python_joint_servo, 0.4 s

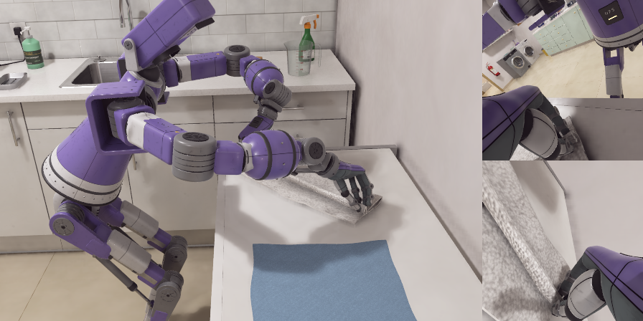R joints 125 58 -102 86 67 -33 -11, 681 -315 30, 41 -34 -85, 71 70 6, 1, tips 14 34 125, 21 50 126, 4 49 126, -13 47 121. L joints 125 27 -99 98 -48 67 105, 399 -26 31, -6 -5 -100, 71 70 -8, 2, tips 15 -36 125, 20 -53 125, 4 -51 126, -13 -48 122. Torso joints 342. Camera 376 -1399 712, 0 89 -45, 100 -2 -3
right.servo_j([2.175, 1.005, -1.785, 1.506, 1.176, -0.576, -0.197])
right.gripper.move(0.001)
right.move_thumb(0.014, 0.034, 0.125)
right.move_index(0.021, 0.050, 0.126)
right.move_middle(0.004, 0.049, 0.126)
right.move_ring(-0.013, 0.047, 0.121)
left.servo_j([2.186, 0.464, -1.725, 1.703, -0.840, 1.177, 1.825])
left.gripper.move(0.002)
left.move_thumb(0.015, -0.036, 0.125)
left.move_index(0.020, -0.053, 0.125)
left.move_middle(0.004, -0.051, 0.126)
left.move_ring(-0.013, -0.048, 0.122)
torso.move(0.342)

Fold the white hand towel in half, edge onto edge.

right.servo_j([2.176, 1.006, -1.779, 1.462, 1.316, -0.580, -0.306])
right.gripper.move(0.031)
right.move_thumb(0.015, 0.018, 0.124)
right.move_index(0.021, 0.074, 0.126)
right.move_middle(0.004, 0.074, 0.125)
right.move_ring(-0.014, 0.077, 0.124)
left.servo_j([2.186, 0.460, -1.728, 1.721, -0.843, 1.164, 1.839])
left.gripper.move(0.031)
left.move_thumb(0.015, -0.019, 0.124)
left.move_index(0.021, -0.073, 0.125)
left.move_middle(0.004, -0.071, 0.126)
left.move_ring(-0.014, -0.073, 0.122)
